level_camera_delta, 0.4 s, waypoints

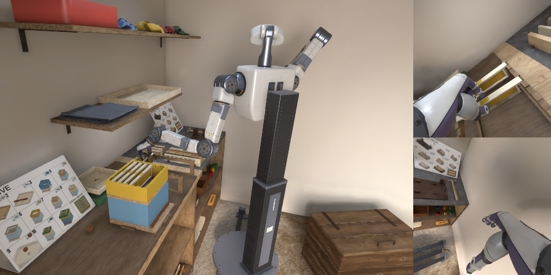R 535 373 1938, 0 100 0, -50 0 86, 96, tips 15 -12 123, 21 106 124, 4 106 125, -13 107 122, -28 104 102. L -345 704 1401, 0 100 0, 97 0 -25, 7, tips 15 -31 125, 16 -63 126, 7 -44 74, -10 -40 66, -21 -39 59. Base. Camera 835, 2 36 93, 100 -5 0

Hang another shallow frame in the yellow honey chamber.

R500500500 L500502500500500500493t500494500i500505500m500500500r500500500l500500500 B500500500
